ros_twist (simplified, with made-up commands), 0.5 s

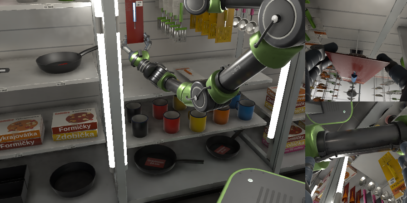R 264 -215 1059, 0 0 -100, 100 0 0, 126, tips 0 -75 146, 12 74 147, -12 74 147. L 747 -196 784, 55 -61 57, 74 68 2, 63, tips 0 41 145, 12 -36 147, -12 -43 147. Camera 49 881 1108, 44 -78 -45, -87 -49 -1

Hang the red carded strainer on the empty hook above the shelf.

right_twist: {linear: {x: 0.000, y: 0.000, z: 0.000}, angular: {x: 0.00, y: 0.00, z: 0.00}}
right_gripper: {position: 0.126}
right_thumb: {thumb_x: 0.000, thumb_y: 0.000, thumb_z: 0.000}
right_index: {index_x: 0.000, index_y: 0.000, index_z: 0.000}
right_middle: {middle_x: 0.000, middle_y: 0.000, middle_z: 0.000}
left_twist: {linear: {x: 0.000, y: 0.000, z: 0.000}, angular: {x: 0.00, y: 0.00, z: 0.00}}
left_gripper: {position: 0.076}
left_thumb: {thumb_x: 0.000, thumb_y: 0.047, thumb_z: 0.004}
left_index: {index_x: 0.000, index_y: -0.049, index_z: 0.006}
left_middle: {middle_x: 0.000, middle_y: -0.049, middle_z: 0.004}
